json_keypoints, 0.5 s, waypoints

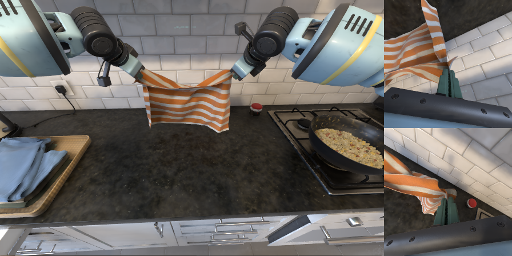R 657 -166 1212, 70 7 -71, 54 -71 46, 3. L 657 198 1213, 70 -8 -71, 46 81 37, 2. Base. Head 0 42. Camera 142 0 1412, 74 0 -67, 0 -100 0
{"right": {"points": [572.9, -174.9, 1297.0, 651.0, -158.5, 1206.7, 663.1, -174.5, 1217.1]}, "left": {"points": [572.9, 206.9, 1297.3, 662.5, 206.8, 1216.7, 652.2, 188.7, 1208.4]}, "base": [0.0, 0.0, 0.000], "head": [0.001, 0.732]}

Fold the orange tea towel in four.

{"right": {"points": [574.0, -174.2, 1302.3, 654.4, -158.7, 1214.0, 664.8, -173.1, 1223.2]}, "left": {"points": [577.1, 207.0, 1302.4, 667.9, 205.8, 1223.3, 658.7, 189.8, 1215.5]}}
